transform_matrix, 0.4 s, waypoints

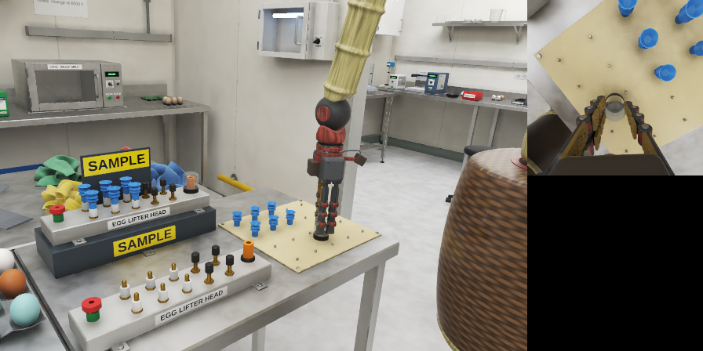R 491 91 899, 0 0 -100, 90 -44 0, 35. Base. Camera -159 793 1319, 75 -59 -31, -60 -80 5
matrix: 0.444 0.896 -0.005 0.491 0.896 -0.444 -0.001 0.091 -0.003 -0.004 -1.000 0.899; gripper: 0.035
base: 0.000 0.000 0.000

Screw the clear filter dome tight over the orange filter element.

matrix: 0.384 0.923 -0.006 0.488 0.923 -0.384 -0.001 0.116 -0.003 -0.005 -1.000 0.933; gripper: 0.000
